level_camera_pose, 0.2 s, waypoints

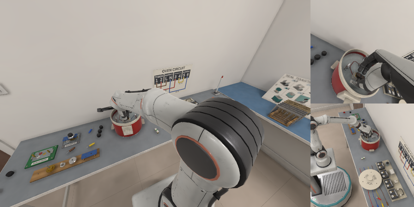R -210 534 530, -1 100 5, -22 -5 97, 26, tips 22 43 177, 34 90 178, 9 91 178, -15 57 94, -31 55 84. Camera 682, 0 61 79, 100 0 0
R447634383499600505478495597026t500500500i500500500m500500500r500500500l500500500

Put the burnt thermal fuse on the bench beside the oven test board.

R447634383499600506478494597025t500502500i500499500m500498500r501500500
